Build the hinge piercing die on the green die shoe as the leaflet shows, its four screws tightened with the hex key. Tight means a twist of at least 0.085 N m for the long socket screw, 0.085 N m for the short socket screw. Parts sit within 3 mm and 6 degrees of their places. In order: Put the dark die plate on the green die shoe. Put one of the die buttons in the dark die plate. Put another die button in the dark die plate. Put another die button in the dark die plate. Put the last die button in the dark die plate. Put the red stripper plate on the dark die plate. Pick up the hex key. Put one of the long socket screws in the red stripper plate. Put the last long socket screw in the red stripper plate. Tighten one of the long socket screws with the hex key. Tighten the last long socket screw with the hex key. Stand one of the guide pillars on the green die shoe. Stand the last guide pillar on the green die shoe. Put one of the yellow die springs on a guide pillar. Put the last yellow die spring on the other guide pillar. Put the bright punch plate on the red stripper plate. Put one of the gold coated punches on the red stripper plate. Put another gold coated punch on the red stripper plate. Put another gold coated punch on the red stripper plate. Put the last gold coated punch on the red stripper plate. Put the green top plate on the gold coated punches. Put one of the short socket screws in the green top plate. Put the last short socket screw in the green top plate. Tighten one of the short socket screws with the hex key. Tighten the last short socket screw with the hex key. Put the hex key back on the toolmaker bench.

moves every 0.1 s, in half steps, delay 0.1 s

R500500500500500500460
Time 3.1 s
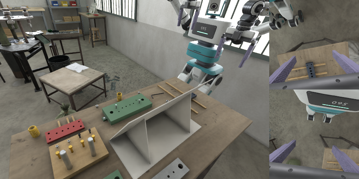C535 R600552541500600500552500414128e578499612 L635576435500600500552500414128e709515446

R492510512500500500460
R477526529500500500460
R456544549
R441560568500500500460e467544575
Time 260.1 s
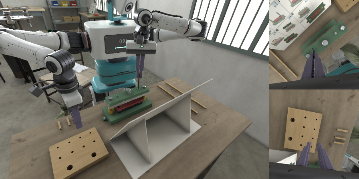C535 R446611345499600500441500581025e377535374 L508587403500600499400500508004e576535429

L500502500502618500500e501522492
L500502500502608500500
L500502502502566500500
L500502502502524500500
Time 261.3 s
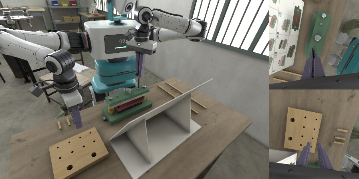C535 R446611345499600500441500581025e377535374 L508585403500600500410500545004e576535429

L498500500500384500500
L500498498500382500500e499466516
L500500498500382500500
L498500498500384500500e497464517
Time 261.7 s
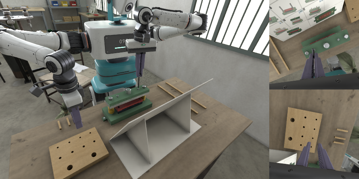C535 R446611345499600500441500581025e377535374 L507585403500600501405500469004e576528432

L498500500500384500500
L500498500500382500500
L500500500500382500500e493464520
L500500498500384500500
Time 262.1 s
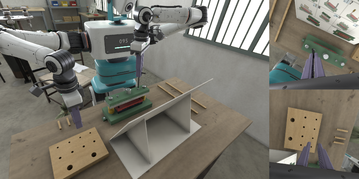C535 R446611345499600500441500581025e377535374 L507585403500600500464500407004e575521435

L500500498500384500500e490462522
L502500500500382500500
L502498500500382500500e486462523
L500498500500384500500
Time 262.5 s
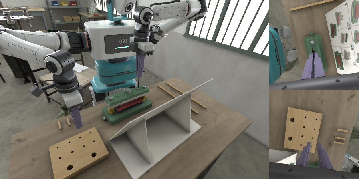C535 R446611345499600500441500581025e377535374 L507585402500600500559500419004e572513440

L500500500500384500500e480460524
L500500500500384500500
L500500500500382500500e475460527
L502500500500382500500
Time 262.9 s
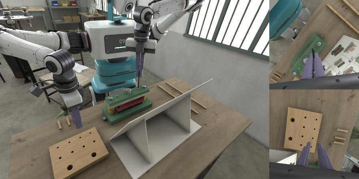C535 R446611345499600500441500581025e377535374 L507585402500600500599500483004e568504445

L502500500500384500500e469462528
L500500500500384500500
L500498500500382500500e479478518
L500500500498390500500e497494505
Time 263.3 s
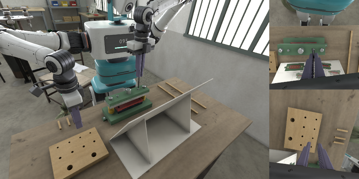C535 R446611345499600500441500581025e377535374 L508585402500600501575499566004e561496450

L500508500498432500500
L500514502500486502500
L500512500500546500500
L500506500500594500500
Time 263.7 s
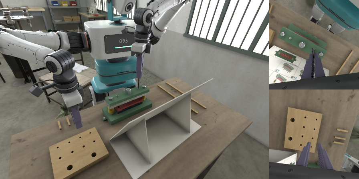C535 R446611345499600500441500581025e377535373 L508587402500600500538500592004e561496451

L500502500502614500500e533540471
L500502500502616500500
L500502500500616500500e526540475
L500502500500618500500
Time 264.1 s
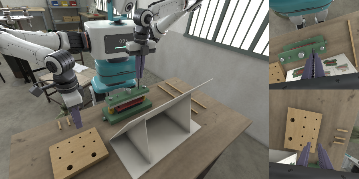C535 R446611345499600500441500581025e377535374 L508587402500600500594500533004e567504445

L500502500500618500500e522540476
L500502500500616500500
L498502500500616500500e514538479
L498502500500618500500
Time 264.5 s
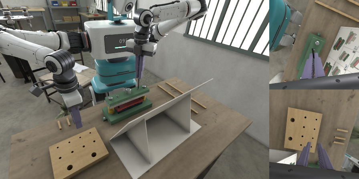C535 R446611345499600500441500581025e377535374 L507587402500600500585500447004e572512440

L500502500500618500500e510536480
L500502500500616500500
L500502500500616500500
L500502502500618500500e504524489
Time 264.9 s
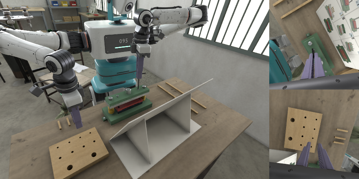C535 R446611345499600500441500581025e377535374 L507588402500600500513500401004e575520435

L500502502500618500500
L500502502500618500500e504526489
L500502502500618500500
L500502502500616500500e504530487
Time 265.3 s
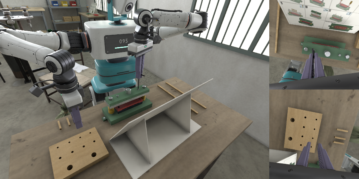C535 R446611345499600500441500581025e377535374 L507588403500600500431500428004e576526433

L500502500500616500500
L500502500500618500500
L500502500500618500500e500530488
L500502500500618500500
